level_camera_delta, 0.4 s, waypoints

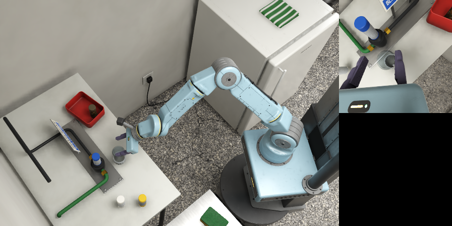R -133 1455 680, -79 61 -4, -6 -1 100, 60. Base. Camera 1583, 4 87 49, 100 -5 0

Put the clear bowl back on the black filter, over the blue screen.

R503507502500502500512
